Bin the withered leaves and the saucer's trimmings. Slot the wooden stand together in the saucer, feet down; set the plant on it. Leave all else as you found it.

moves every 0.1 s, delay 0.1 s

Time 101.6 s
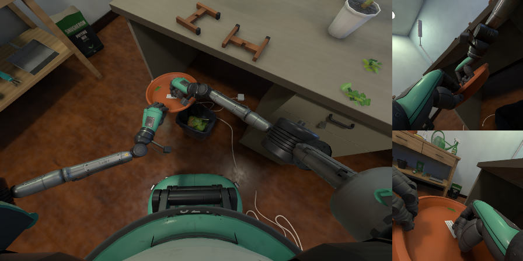C570 R469643350448585509442457569000t521544581i519541621m507544575r490540566l478539560e557582269 L465635323514571569479571432000t517460624i522446626m506448625r489443620l473446608e392573236 E499551

R500498500500501507500i500497499 L506497498505500517500
R500498500500502506500 L506496499505500517500
R500497500500502506500 L507497499504500518500
R500497500499502506500 L507498499505500519500
R500497500499501506500 L507498500505500519500
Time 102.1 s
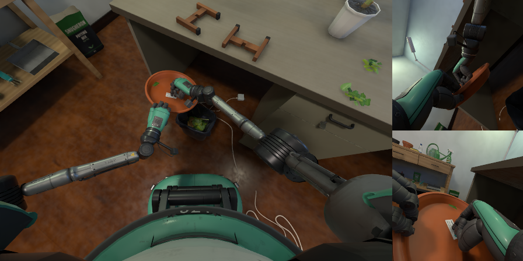C570 R469641350438578510449451571000t521544581i519539621m507544575r490540566l478539560e554585265 L467635323491568573458563435000t517460624i522447626m506448625r489443620l473446608e395576237 E499551

R500497500499501506500i500499500 L506499500505500519500e508505507
R500497500499502506500i500500499 L506499499505500518500
R500497500499502506500i500499499 L506499499504500518500
R501497500500502506500i500500499 L507500498504500519500t502463479i496527486r500505497
R501497500500502506500i499502501 L507500499505500519500
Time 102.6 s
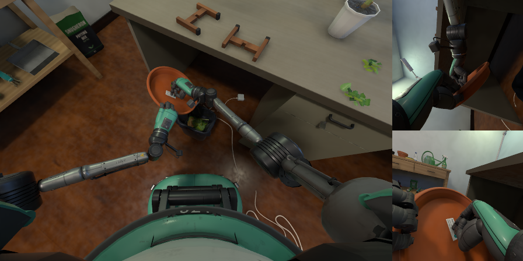C570 R469640351431571510456447573000t521543581i519538620m507544575r490540566l478539560e552587263 L469634323469557576438549438000t517460624i522447626m506448625r489443620l473446608e400580239 E499551

R500497499499502506500 L506501499505500519500
R501497499499501506500 L506501499504500519500
R504497499499501506500i500501501 L509501498504501518500
R508497499499501505500 L513502498504501518500e515508507
R514497498499502505500 L519503497504501519500
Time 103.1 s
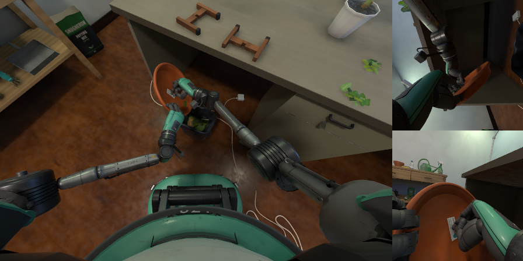C570 R471638350424564511464445575000t521544581i519539621m507544575r490540566l478539560e552588261 L472635322451539578425528440000t516460624i522447626m506448625r489442620l473446608e407584241 E499551

R520497496499502506500 L525503496504501519500
R524497495499501506500i499502501 L528503495504501519500
R525496496500501506500i499503501e516505491 L529504495504501518500
R527497496500502506500e516504491 L529504496504501518500
R527497496499502506500i499504501 L529505495504501519500
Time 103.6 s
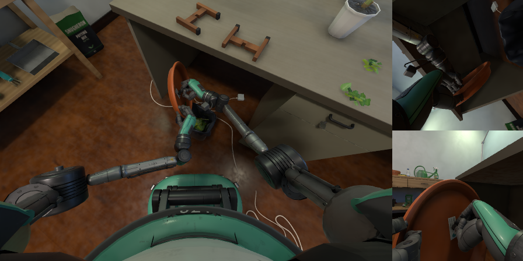C570 R482637349419557512472443577000t521544581i519539621m507544575r490540566l478539560e559591255 L484636320441515579420504440000t516460624i522447626m506448625r489442620l473446608e423591244 E499551

R527497495499501506500 L529504495504501519500
R528497495499501506500 L530506495503501518500
R529498496499501506500 L530506495503501518500e534504505
R529497496499501507500 L529506495503501519500e535502505
R529498496500502506500i499502501 L529506496503501519500
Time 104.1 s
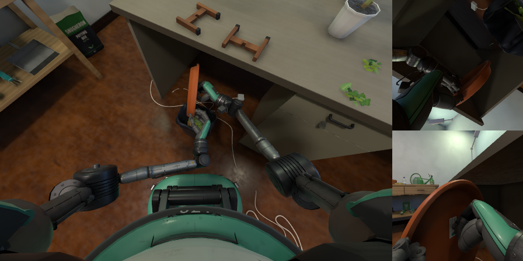C570 R498636346414548513480442579000t521544581i519541621m507544575r490540566l478539560e566592250 L499638318440490579424480439000t516460624i522448626m506448625r489442620l473446608e442594246 E499551

R529497496500502506500i499501501 L528505496503501518500
R529498496499501506500 L528505495503501518500
R528498496499501506500i500500501 L526506495502501518500
R522498497500501505500i499500500 L521506496502501515500
R515498497500501504500i500501500 L515504497501501511500
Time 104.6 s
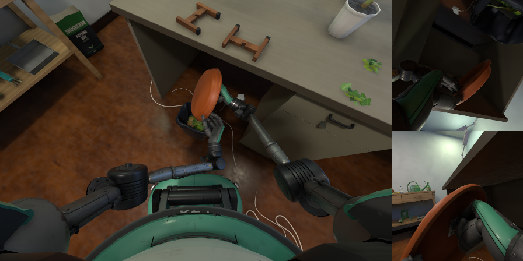C570 R513636344409540515488441580000t521543581i519539621m507544575r490540566l478539560e570592247 L513639316446466578435458437000t516460624i522448626m506448625r489442620l473446608e462592245 E499551

R508498499i500501500 L508502499500501506500
Ri499503501
L501501500
Li497525487r500505498
hold
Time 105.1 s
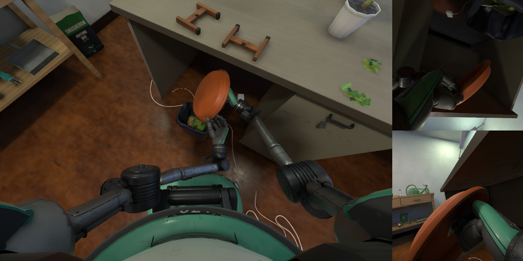C570 R516635344409537516490441580000t521544581i519539620m507544575r490540566l478539560e571592247 L516640316449462577438454437000t516460624i522448626m506448625r489442620l473446608e466591244 E499551

hold
Ri499502501
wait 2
R492498501500500499500 L495499500499501496500
R485498502500499498500i499501501 L488497501499501491500
R476498503501499496500e496499504 L481496502498501486500
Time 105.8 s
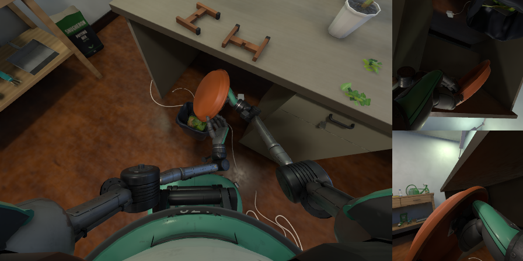C570 R514635344409538516489441580000t521544581i519538620m507544575r490540566l478539560e570592247 L515640316448464578436456437000t516460624i521448626m506448625r489442620l473446608e461592245 E499551

R471499504501499495500 L477495503497501482500
R469499505501499494500 L475494503497502481500
R469500505501498494500i499503501 L473494503498502481500
R469500504501498495500 L473494503498501481500
R469500504501499495500i499504502 L473494503497501481500
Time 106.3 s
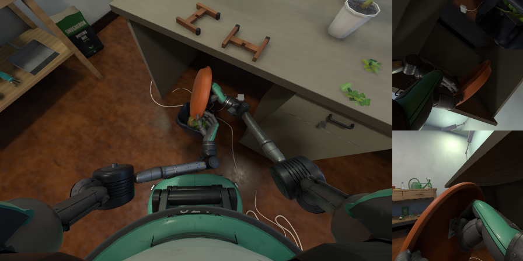C570 R500636346413546514481441579000t521544581i519538620m507544575r490540566l478539560e565592251 L501638318440486579425476439000t516460624i521448626m506448625r489442620l473446608e441594245 E499551

R469500504501499494500i499504502 L473494504497502481500e460495501
R470500504501499494500 L472494504498502481500e461493501
R471501505501499494500i499504502 L473494504498501480500e464492499
R471501505501499494500 L473494503498501480500
R471501504501499494500 L473494503498501481500
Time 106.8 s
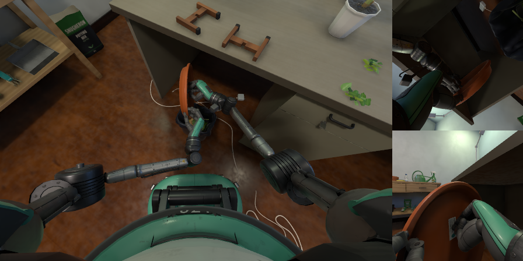C570 R485636348417555512473442577000t521544581i519538620m507544575r490540566l478539560e558591255 L487636320440512579420500440000t516460624i521448626m506448626r489441620l473446608e422590244 E499551

R472502503501499495500i499505502 L473494503498502481500
R474502504501499495500 L474494503498502481500
R476502503501499494500 L476494503498501481500
R482502503501499494500 L481495503498501480500
R488503502501499494500 L487495502498501480500
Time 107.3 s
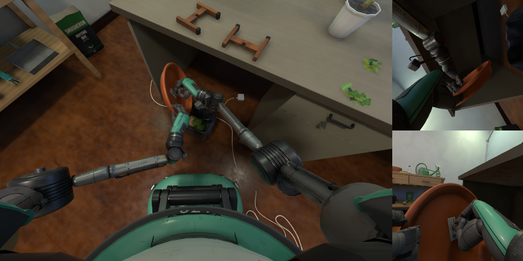C570 R471638350423563512465444575000t521544581i519539620m507544575r490540566l478539560e551588260 L473635322449535578424524440000t516460624i521448626m506448626r489441620l473446608e407584241 E499551

R494503501501499494500i499503502 L492495501498501481500
R497503500501498494500 L494495500499502481500
R498503500501498495500i499502501e505496506 L495496500499502480500
R498503500501499495500 L495496500498501480500
R499503500501499494500 L495496500498501481500
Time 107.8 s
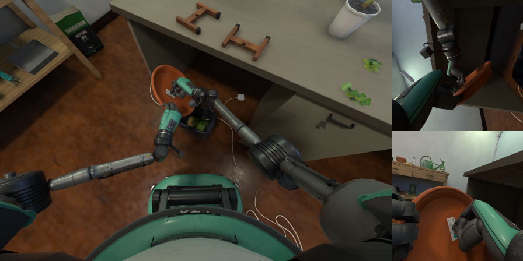C570 R469639351429570511458446573000t521544581i519539620m507544575r490540566l478539560e552586263 L470634323466554577436546439000t516460624i521447626m506448626r489441620l473446608e400580239 E499551

R499503499501499494500 L495496501499501481500
R499503499501498494500 L494497501499501481500
R499503500501498494500i500501501 L494498500499501481500e490491499
R499503500501499495500 L494498500499501481500
R500503499501499495500 L494499501498501481500
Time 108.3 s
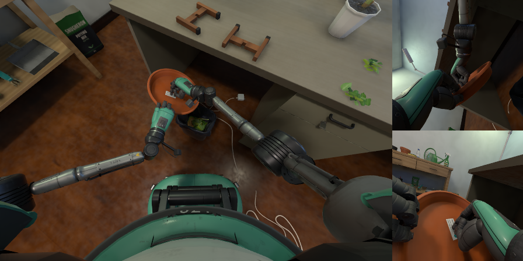C570 R469641350437577510450450571000t521544581i519540621m507544575r490540566l478539560e554585265 L468634323488566574455562436000t516460624i521447626m506448625r489441620l473446608e395576237 E499551

R500503499501499494500 L494500500498500481500
R500503499501499494500 L494500500499500482500
R500502499500499495500 L495500500499501485500
R500501500500499497500 L496499500500501488500
R500501500 L498499500501500493500
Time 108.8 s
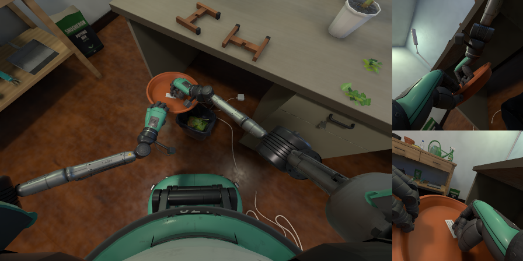C570 R469642350444582510444454569000t521544581i519541622m507544575r490540566l478539560e557583268 L466635323510571570474570433000t516460624i521447626m506448625r489442620l473446608e392573236 E499551

Ri499500500
hold
Ri499501500
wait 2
L500497500
hold
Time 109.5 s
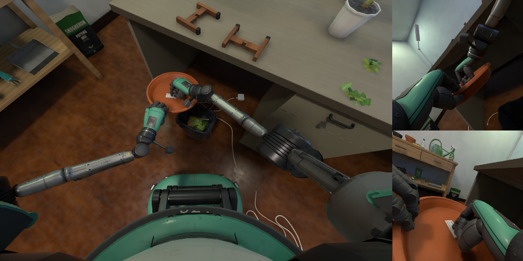C570 R469643350445583510444454569000t521544581i518542622m507544575r490540566l478539560e557583268 L465635323512571570477570433000t516460624i521447626m506448625r489442620l473446608e392573235 E499551

hold
Ri500499500
hold
Ri500498499
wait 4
R500487499500497500500 L500496500
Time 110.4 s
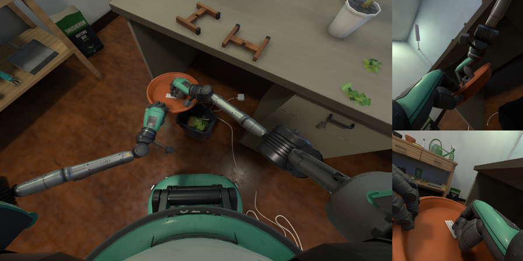C570 R469643350445583510444454569000t521544581i519541621m507544575r490540566l478539560e557583268 L465635323512571570477570433000t516460624i521447626m506448625r489442620l473446608e392573235 E499551

R500472499499495499500 L500494500
R502459499499494500500 L500493499
R506455495498494501500i499501501e534481514 L499493500501499500500
R521460485498497504500i499506503e546487501 L492491504501493500500
R537470475497502508500i499507503e555496482 L483487510501486499500
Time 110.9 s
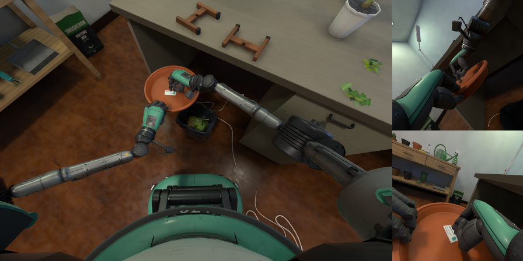C570 R471626349444582504439455565000t521544581i518542622m507544575r490540566l478539560e573576273 L465632323511570571478571433000t516460624i521448626m506448625r489443619l473446608e391572235 E499551

R547479468497505511500e557503465 L473482516500477499500
R550483465498506512500 L465478521500470499500
R552486464498507511500 L461476523500467500500e511509507
R552488464498508510500 L461474524500468500500
R552490464498508510500 L462469525501471500500
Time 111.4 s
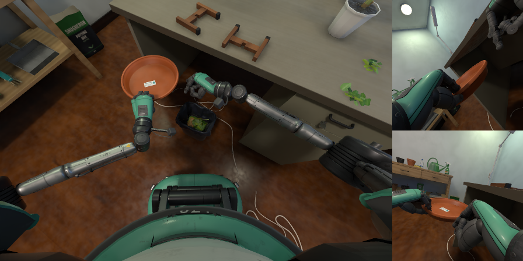C570 R496616332430571508455448572000t521544581i518547624m507544575r490540566l478539560e600577249 L447622333479571567512570430000t516460624i521447626m506448625r489443619l473446608e395576237 E499551

R551494462498509509500 L463466524501475500500t503463480i497526486r500503499
R551496462498511508500 L466460524501480500500
R551498461498511507500 L468456524500484501500e502495519
R550501460498512506500 L471453524500487501500i496525487e499491520
R550504460498513504500 L472452523501489501500
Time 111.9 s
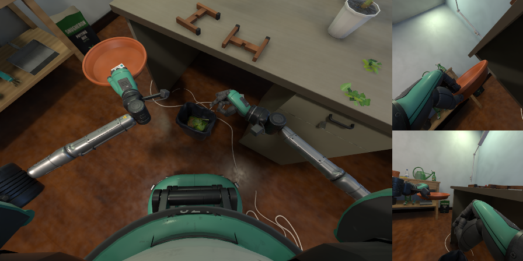C570 R522612312424562519477446581000t521544581i518547624m507544575r490540566l478539560e606576211 L428603345455571554538570439000t516460624i522448626m506448625r489443619l473446608e397575245 E499551

R551505461498514504500 L473451523501491501500
R551506460498514504500 L473452522501491500500
R550506461498514503500e470481440 L473452522501491500500e501487521
R548506463498513503500e471480451 L475454521501492501500
R539505470498510502500e476484465 L480463517501493501500
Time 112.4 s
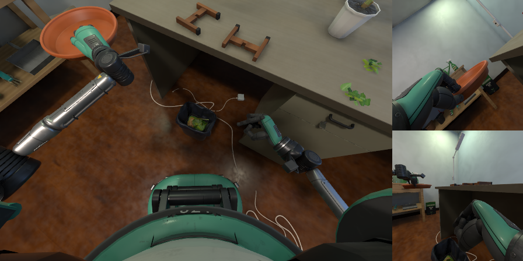C570 R548614292427558535500449586000t521544581i518547624m507544575r490540566l478539560e593567178 L413578357447571546548570447000t516460624i522448626m506448625r489443619l473446608e397569255 E499551

R528504479499507501500e482489477 L486475511501495500500
R515502489500504501500e490494488 L493486506
R506501496500502500500 L498494502500500501500
hold
hold
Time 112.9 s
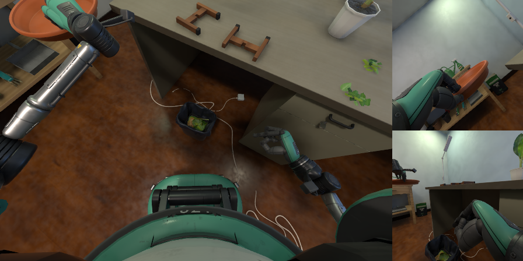C570 R557615285429557541509450586000t521544581i518547624m507544575r490540566l478539560e588564172 L408569361445571543551570449000t516460624i522448626m506448625r489443619l473446608e398567259 E499551

R501499499e496501499 L500498499
R501493500501500500500e475508495 L500490499501500501500e513508496
R501483500e455512495 L500479499e528512490
R501477500e451507498 L500473499502500501500e538508488
R501476499e458500502 L500474499e540501488
